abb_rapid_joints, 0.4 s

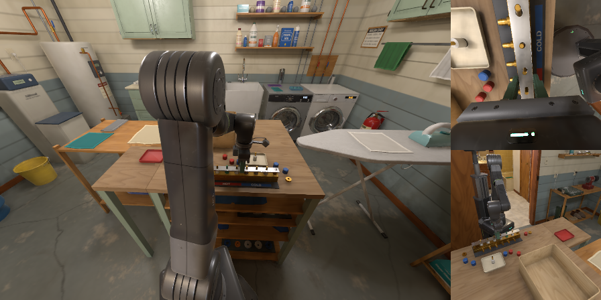R joints 33 21 93 0 66 -100, 375 -285 940, 0 0 -100, -92 39 0, 30. Torso joints 357. Base. Camera -86 -32 1414, 76 -28 -58, -35 -94 0
MoveAbsJ [33.3,21.3,92.6,0.1,66.3,-100.3], vmax, fine, tool0;
g_MoveTo 29.6;
Set_torso [356.7];
Set_base [0.0,0.0,0.0];

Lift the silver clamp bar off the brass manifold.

MoveAbsJ [25.9,19.4,87.6,0.0,73.1,-92.9], vmax, fine, tool0;
g_MoveTo 0.0;
Set_base [-0.1,-0.2,0.0];
